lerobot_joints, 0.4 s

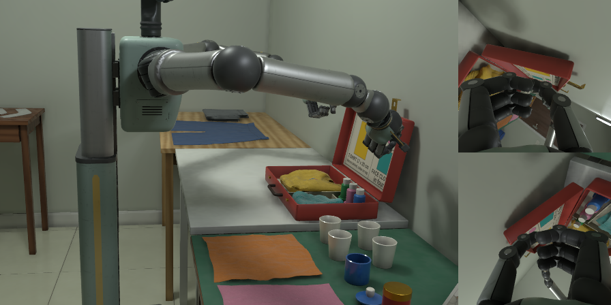R joints 114 72 -124 90 -18 29 -63, 687 -358 1033, 62 62 -48, -68 12 -72, 0, tips 0 0 145, 23 11 108, 0 11 108, -23 11 108. L joints 98 52 -105 88 -21 22 -85, 720 144 1033, 46 -75 -48, 41 -30 86, 0, tips 0 0 145, 23 -11 108, 0 -12 108, -23 -11 108. Torso joints 679. Base. Camera -29 -1598 1312, 20 95 -24, 98 -20 3
{"right_j1.pos": 114.4, "right_j2.pos": 72.1, "right_j3.pos": -124.1, "right_j4.pos": 89.9, "right_j5.pos": -18.0, "right_j6.pos": 28.7, "right_j7.pos": -62.9, "right_grip.pos": 0, "right_thumb_x.pos": 0.0, "right_thumb_y.pos": 0.0, "right_thumb_z.pos": 145.1, "right_index_x.pos": 23.0, "right_index_y.pos": 11.0, "right_index_z.pos": 108.0, "right_middle_x.pos": 0.0, "right_middle_y.pos": 11.5, "right_middle_z.pos": 108.3, "right_ring_x.pos": -23.0, "right_ring_y.pos": 10.5, "right_ring_z.pos": 108.1, "left_j1.pos": 98.4, "left_j2.pos": 52.0, "left_j3.pos": -104.8, "left_j4.pos": 88.3, "left_j5.pos": -21.0, "left_j6.pos": 22.1, "left_j7.pos": -85.2, "left_grip.pos": 0, "left_thumb_x.pos": 0.0, "left_thumb_y.pos": 0.2, "left_thumb_z.pos": 144.7, "left_index_x.pos": 23.0, "left_index_y.pos": -11.2, "left_index_z.pos": 108.4, "left_middle_x.pos": 0.0, "left_middle_y.pos": -11.6, "left_middle_z.pos": 108.0, "left_ring_x.pos": -23.0, "left_ring_y.pos": -11.1, "left_ring_z.pos": 108.2, "t1.pos": 679.1, "forward.pos": 0.0, "left.pos": 0.0, "turn_left.pos": 0.0}

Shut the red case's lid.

{"right_j1.pos": 103.9, "right_j2.pos": 63.5, "right_j3.pos": -120.6, "right_j4.pos": 76.4, "right_j5.pos": -3.5, "right_j6.pos": 38.0, "right_j7.pos": -66.4, "right_grip.pos": 0, "right_thumb_x.pos": 0.0, "right_thumb_y.pos": -0.3, "right_thumb_z.pos": 145.4, "right_index_x.pos": 23.0, "right_index_y.pos": 11.1, "right_index_z.pos": 107.9, "right_middle_x.pos": 0.0, "right_middle_y.pos": 11.6, "right_middle_z.pos": 108.5, "right_ring_x.pos": -23.0, "right_ring_y.pos": 10.6, "right_ring_z.pos": 108.0, "left_j1.pos": 90.7, "left_j2.pos": 48.0, "left_j3.pos": -99.1, "left_j4.pos": 78.4, "left_j5.pos": -15.1, "left_j6.pos": 26.0, "left_j7.pos": -75.2, "left_grip.pos": 0, "left_thumb_x.pos": 0.0, "left_thumb_y.pos": 0.1, "left_thumb_z.pos": 144.6, "left_index_x.pos": 23.0, "left_index_y.pos": -11.2, "left_index_z.pos": 108.6, "left_middle_x.pos": 0.0, "left_middle_y.pos": -11.5, "left_middle_z.pos": 107.9, "left_ring_x.pos": -23.0, "left_ring_y.pos": -11.6, "left_ring_z.pos": 108.4, "t1.pos": 679.3, "forward.pos": 0.0, "left.pos": 0.2, "turn_left.pos": 0.0}
